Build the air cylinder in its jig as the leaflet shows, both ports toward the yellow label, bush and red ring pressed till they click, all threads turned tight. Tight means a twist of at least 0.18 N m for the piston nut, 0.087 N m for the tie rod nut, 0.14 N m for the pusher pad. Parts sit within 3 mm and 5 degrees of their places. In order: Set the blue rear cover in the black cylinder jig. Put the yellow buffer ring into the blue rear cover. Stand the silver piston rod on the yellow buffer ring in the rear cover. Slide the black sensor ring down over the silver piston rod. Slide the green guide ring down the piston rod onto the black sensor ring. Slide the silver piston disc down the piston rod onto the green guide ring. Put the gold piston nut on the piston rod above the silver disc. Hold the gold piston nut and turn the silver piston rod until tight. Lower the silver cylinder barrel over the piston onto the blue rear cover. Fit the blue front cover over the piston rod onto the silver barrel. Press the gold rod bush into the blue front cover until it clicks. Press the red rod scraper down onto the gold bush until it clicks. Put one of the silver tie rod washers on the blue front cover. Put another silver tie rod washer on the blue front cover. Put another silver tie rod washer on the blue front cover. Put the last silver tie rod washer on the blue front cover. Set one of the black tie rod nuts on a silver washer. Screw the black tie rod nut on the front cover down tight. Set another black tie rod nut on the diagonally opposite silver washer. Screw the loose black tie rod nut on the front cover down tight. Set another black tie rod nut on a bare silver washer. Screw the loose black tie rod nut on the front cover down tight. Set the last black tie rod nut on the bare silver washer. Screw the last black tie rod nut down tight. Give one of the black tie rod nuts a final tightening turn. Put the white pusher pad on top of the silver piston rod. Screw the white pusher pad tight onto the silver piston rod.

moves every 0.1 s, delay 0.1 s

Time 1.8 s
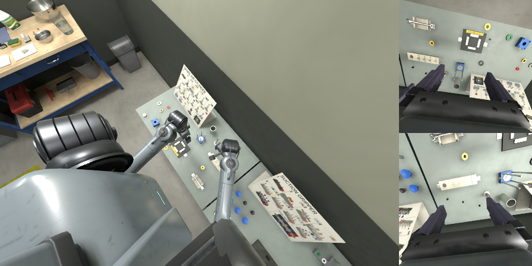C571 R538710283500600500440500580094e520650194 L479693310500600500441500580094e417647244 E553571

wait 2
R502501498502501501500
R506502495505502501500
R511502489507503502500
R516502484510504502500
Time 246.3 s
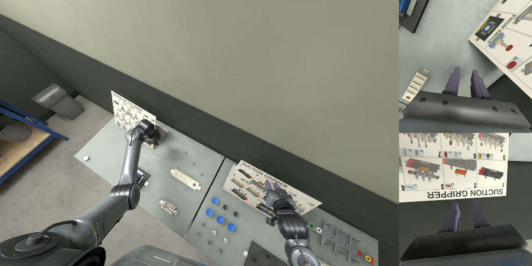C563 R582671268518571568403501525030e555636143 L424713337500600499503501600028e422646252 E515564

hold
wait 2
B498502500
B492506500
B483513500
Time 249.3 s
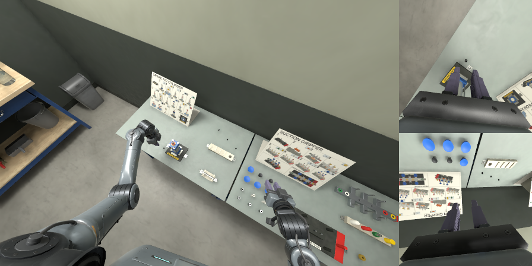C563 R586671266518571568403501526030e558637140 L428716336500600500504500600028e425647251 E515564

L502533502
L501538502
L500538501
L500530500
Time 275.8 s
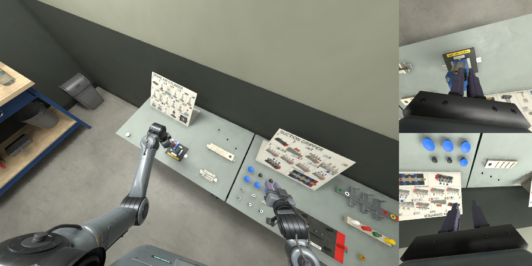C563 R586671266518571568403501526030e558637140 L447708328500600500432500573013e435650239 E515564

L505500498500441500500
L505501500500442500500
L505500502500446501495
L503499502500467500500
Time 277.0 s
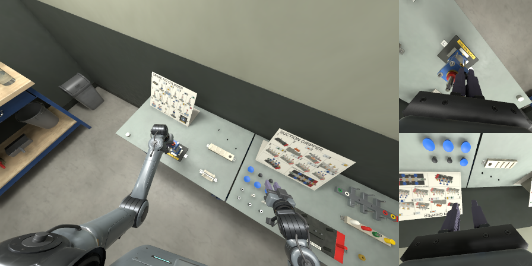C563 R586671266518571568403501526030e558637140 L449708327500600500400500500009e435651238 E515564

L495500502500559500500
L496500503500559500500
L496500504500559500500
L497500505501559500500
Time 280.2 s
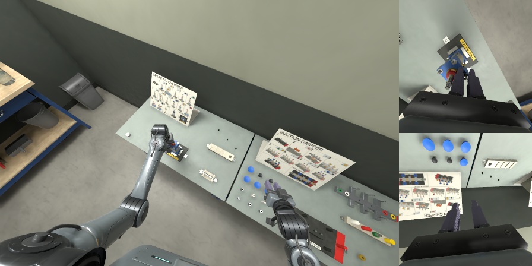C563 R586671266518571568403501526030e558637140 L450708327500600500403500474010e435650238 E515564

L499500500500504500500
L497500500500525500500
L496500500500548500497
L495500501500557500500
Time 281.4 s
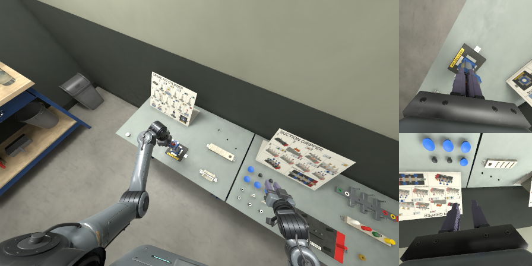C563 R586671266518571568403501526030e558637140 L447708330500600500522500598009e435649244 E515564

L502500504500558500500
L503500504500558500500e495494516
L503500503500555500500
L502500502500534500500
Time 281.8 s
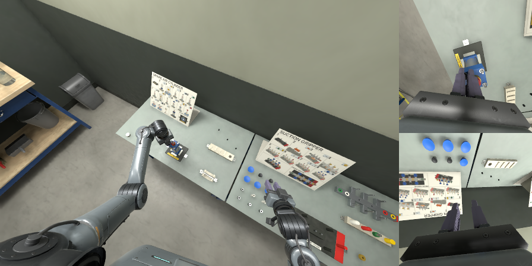C563 R586671266518571568403501526030e558637140 L448708332500600500589500545009e434647251 E515564

L500500501
hold
hold
L499500501501500500504
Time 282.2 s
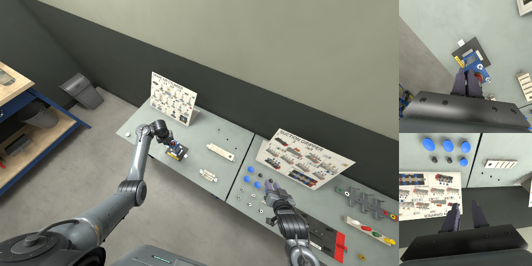C563 R586671266518571568403501526030e558637140 L448708332500600499597500526009e432646254 E515564

hold
hold
L500500500
hold
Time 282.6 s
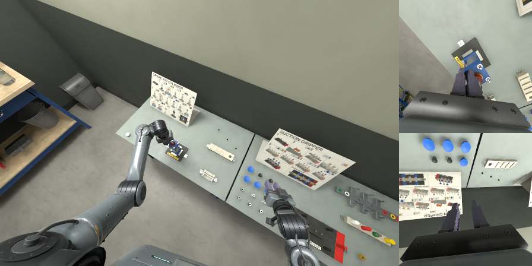C563 R586671266518571568403501526030e558637140 L448708332500600500597500526013e432646254 E515564

L500500500
L499500500500486500500
L496500500500463500500
L495500499500447500500
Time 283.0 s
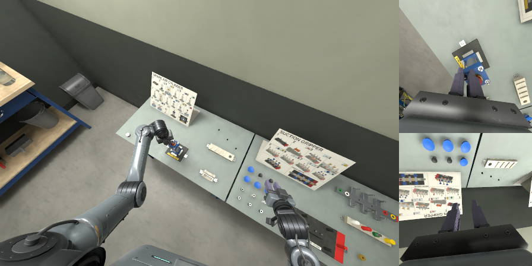C563 R586671266518571568403501526030e558637140 L448708332500600500591500541013e432646253 E515564

L496500497500442500500
L497500495500441500500
L498500494500442500500
L499500494500442500500
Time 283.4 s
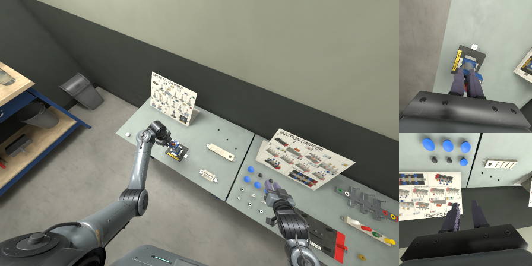C563 R586671266518571568403501526030e558637140 L446708331501600500525500597013e435649246 E515564

L500500494500442501500
L502500494500442501500
L504500495500442500500
L505500496500441500500
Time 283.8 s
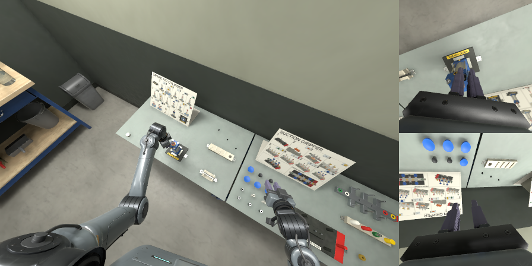C563 R586671266518571568403501526030e558637140 L446708328500600500440500580013e435650240 E515564

L505500497500441500500
L505500499500442500500
L505501501500442500500
L504500503500455500495
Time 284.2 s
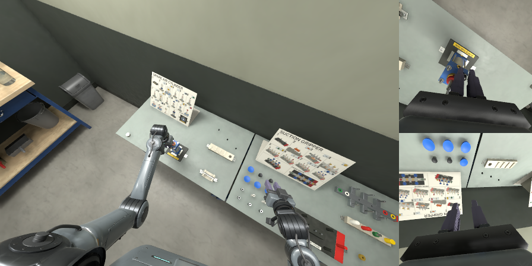C563 R586671266518571568403501526030e558637140 L449708327500600500400500503013e435651237 E515564

L502500502500479500500
hold
hold
hold
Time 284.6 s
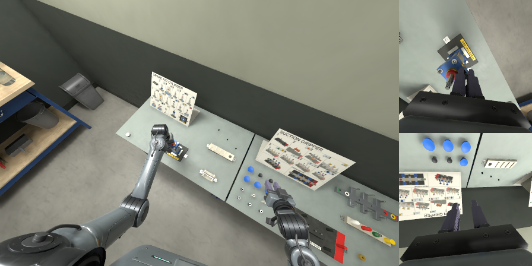C563 R586671266518571568403501526030e558637140 L450708328500600500404500474010e436650238 E515564

hold
L498500500500513501497
L497500500500537501500
L495500500500553500500
L495500501500558500500
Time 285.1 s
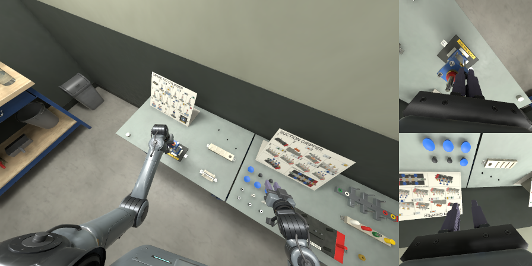C563 R586671266518571568403501526030e558637140 L449708328500600500400500500009e435650238 E515564

L495500502500559500500
L496500503500559500500
L497500504500558500500
L497500504500558501500
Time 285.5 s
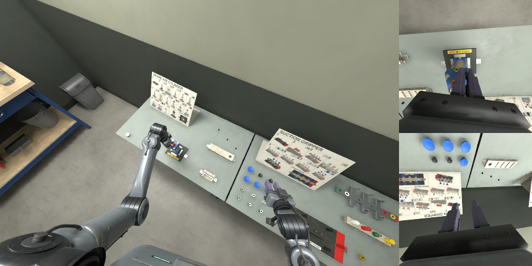C563 R586671266518571568403501526030e558637140 L447709328501600500437500578009e436650239 E515564

L498500505500559501500
L499500505500559500500
L500500505500558500500
L501500505500558500500
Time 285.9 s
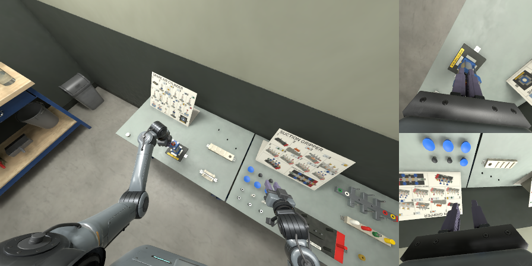C563 R586671266518571568403501526030e558637140 L447709330500600500522500598009e435649245 E515564

L502500504500558500500
L503500503501558500500
L502499502501545500500
L501499502500522500500
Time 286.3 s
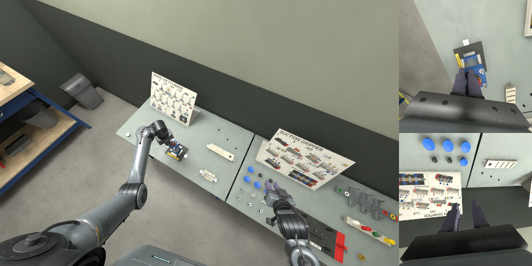C563 R586671266518571568403501526030e558637140 L448709332500600500590500544009e433646252 E515564

hold
hold
L499499501500499500504
hold
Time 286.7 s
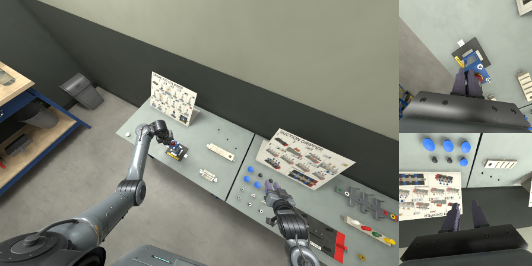C563 R586671266518571568403501526030e558637140 L448709332500600500597500526009e432645255 E515564

hold
hold
hold
hold
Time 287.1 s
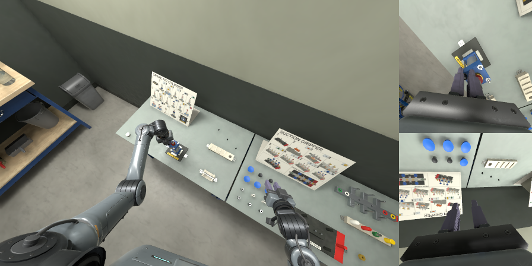C563 R586671266518571568403501526030e558637140 L448708332500600500596500526013e432645255 E515564

L501500499
L500496500500498500500e508503495
L499491500500493500500e514504492
L498493498500483500500e511504489
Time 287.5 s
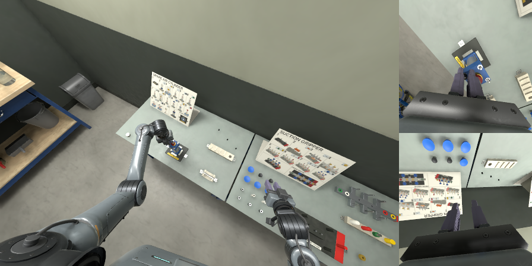C563 R586671266518571568403501526030e558637140 L448707332500600500596500527013e433646254 E515564

L496496498500474500500
L494497498500469500500
L494497499500467501500
L494497498500466501500
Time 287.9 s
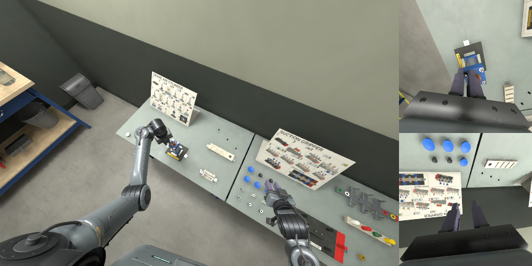C563 R586671266518571568403501526030e558637140 L447705332501600500581499559013e437647249 E515564

L494497498500466500500
L494498498500466500500
L494497499500467500515
L492492501500467497500
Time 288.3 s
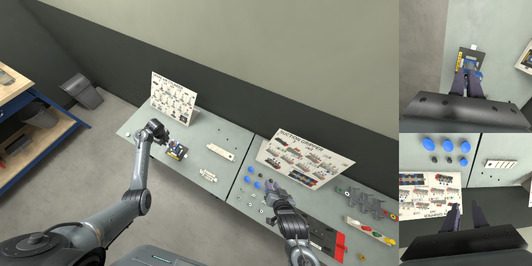C563 R586671266518571568403501526030e558637140 L444704331500600500540500592013e437649245 E515564

L490488502499467494500
L490485503500467493500
L489485503501468493500
L489486503502469493500
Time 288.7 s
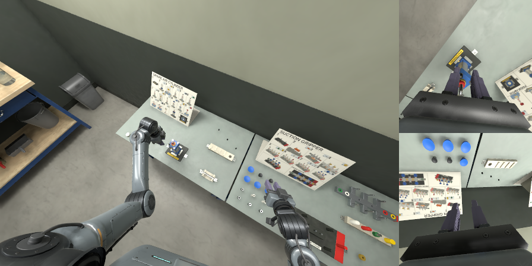C563 R586671266518571568403501526030e558637140 L440699331508600501490500599028e442649244 E515564

L490486504502470494500
L492489504502476495500
L493493503502484497500
L497496501501492499500
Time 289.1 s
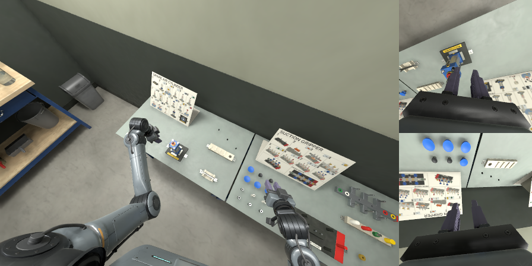C563 R586671266518571568403501526030e558637140 L435693333515598509448500586028e447648242 E515564

hold
L500500500
hold
B501499500
B504495497
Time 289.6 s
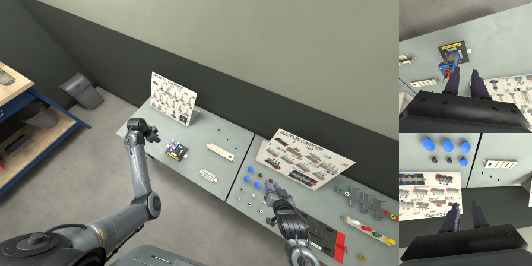C563 R586671266518571568403501526030e558637140 L435692333516598511442500582028e448648241 E515564

B510489493
B518480488
B526472483
B531465479
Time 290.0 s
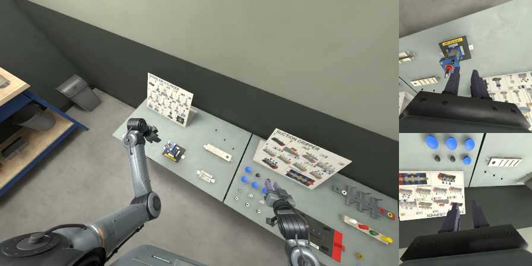C564 R588672268519571568404500527030e559637143 L437692337516598511443500582028e449649245 E515564

B536460476
B539456473
B542453471
B543451470
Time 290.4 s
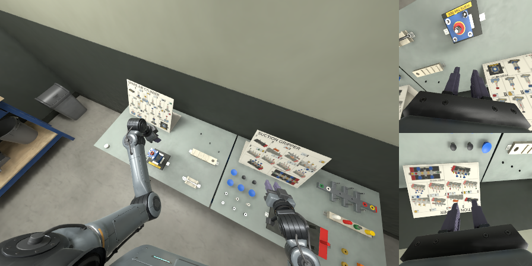C564 R591674264519571568404501527030e561640139 L440695334516598511444500583028e452652242 E515564

B543451471
B541453472
B539456473
B535460475
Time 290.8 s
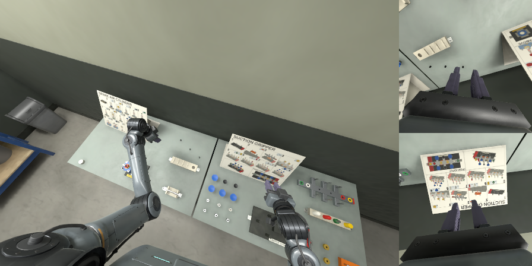C564 R590671263519571568403501526030e562636138 L439692331516598511443500582028e451648239 E515564

B530466479
B524473484
B518481488
B511489493
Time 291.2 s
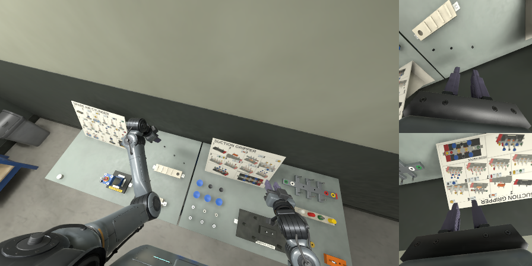C563 R589671268518571568403501525030e561637142 L437692335516598511442500581028e450648243 E515564

hold
hold
hold
hold
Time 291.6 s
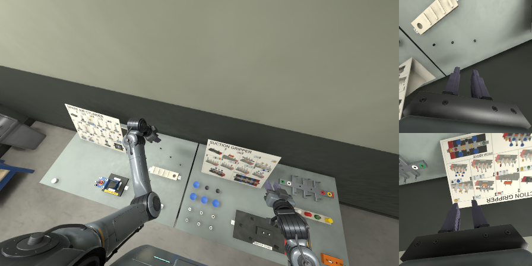C564 R581669265519571568403500526030e553634140 L430690333516598511443500582028e442646241 E515564

hold
hold
L498506500499495501500
L495513501498489502500
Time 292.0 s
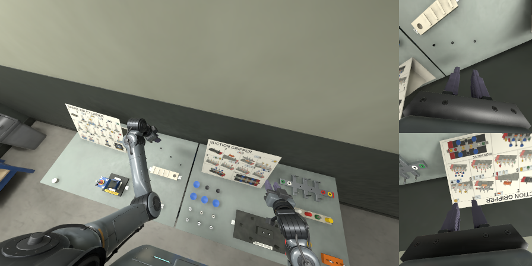C564 R581669265519571568403501526030e553634140 L430690333516598511443500582028e443646241 E515564

L491523501497482503500
L489531502496476504500
L488538501495473504500
L488542501495472503500
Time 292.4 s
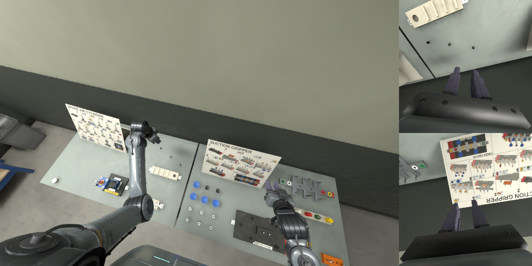C564 R581669265519571568403501526030e553634140 L427700334508599509424500565028e434648240 E515564

L489546501495473503500
L490547501495475503500
L492546501496480502500
L494543500498485501500
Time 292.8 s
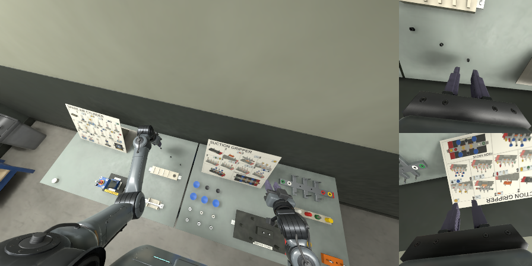C564 R581669265519571568403501526030e553634140 L422720334501600503404500529028e426647244 E515564

L497535500499491500500
L499525500499496500500
L499512501
L500503500
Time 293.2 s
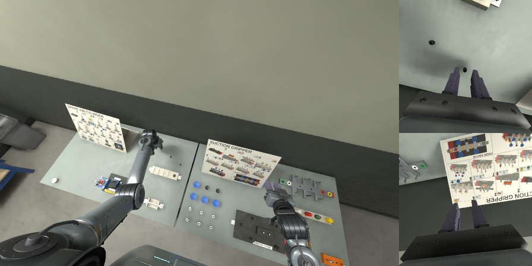C564 R581669265519571568403501526030e553634140 L420735334500600499401500513028e426644252 E515564

hold
hold
L500508500501499500500
L501516500
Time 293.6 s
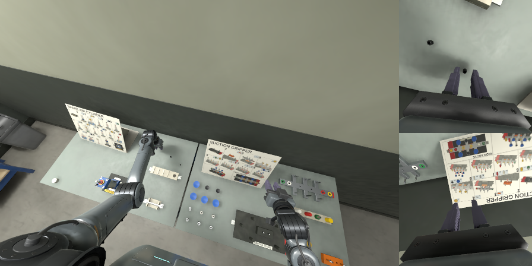C564 R581669265519571568403501526030e553634140 L420736334500600500401500513028e426644252 E515564

L501517500500499500500
L500513501
L500508500
hold
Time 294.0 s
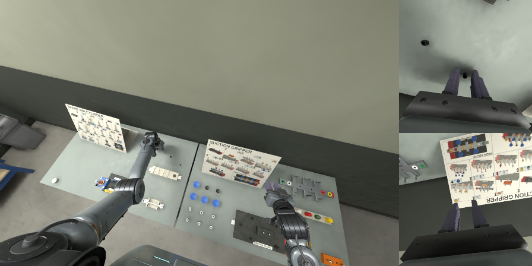C564 R581669265519571568403501526030e553634140 L420743334500600500401500512028e426642256 E515564

hold
L500500500500500500480
hold
hold
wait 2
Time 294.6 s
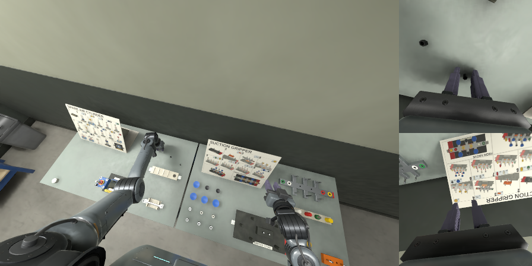C564 R581669265519571568403501526030e553634140 L420744334500600500401500512028e426642257 E515564

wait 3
L500500500500500500497
hold
L499500500
hold
L499500500
